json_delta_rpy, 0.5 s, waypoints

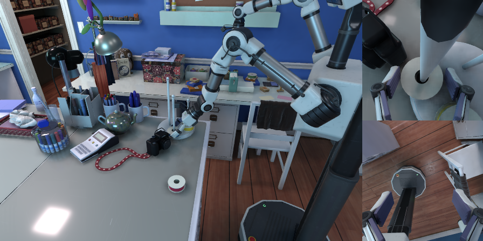R 564 -248 322, 0 0 -100, 0 -100 0, 96. L 648 317 46, 60 37 -71, 53 -85 0, 76. Camera 120 1090 684, 45 -72 -53, -85 -53 -1

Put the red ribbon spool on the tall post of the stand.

{"right": {"position": {"x": -0.1, "y": 0.1, "z": 0.0}}, "left": {"position": {"x": 0.0, "y": -0.8, "z": -0.4}, "grip": 0.78}}
